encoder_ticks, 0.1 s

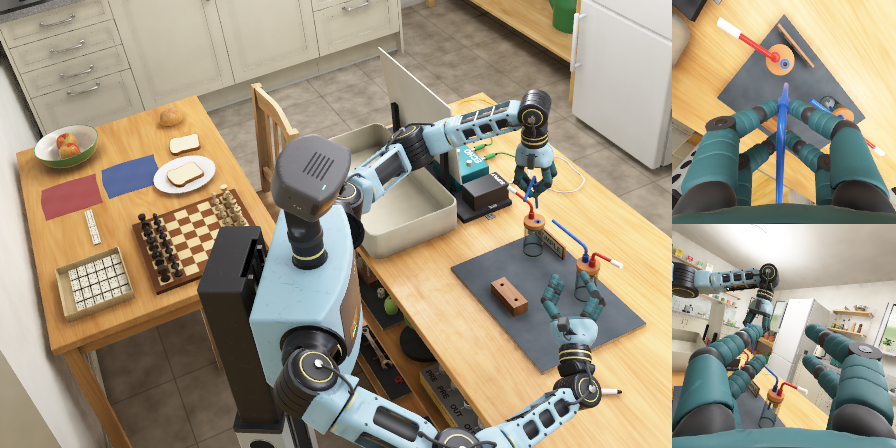R joints 62 19 -77 64 14 54 127, 549 97 289, 3 91 41, 93 -17 32, 40, tips 18 -28 131, 19 28 131, -19 28 131, -19 -28 131. L joints 78 64 -54 81 -101 112 -2, 502 442 261, 4 1 -100, 97 -25 3, 6, tips 19 10 129, 19 -12 130, -19 -4 130, -19 5 130. Torso joints 750. Base. Camera 353 -1015 1394, -18 75 -64, 98 12 -13
2752,2260,1169,2781,2202,2659,3494,40,18,-28,131,19,28,131,-19,28,131,-19,-28,131,2934,2778,1434,2969,895,3319,2026,6,19,10,129,19,-12,130,-19,-4,130,-19,5,130,750,0,0,2048

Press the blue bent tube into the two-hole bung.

2752,2260,1168,2780,2201,2659,3494,41,19,-29,131,19,29,131,-19,28,131,-19,-27,130,2981,2731,1407,2846,866,3320,2294,0,19,-15,115,19,26,103,-19,30,101,-19,-30,101,751,0,0,2048
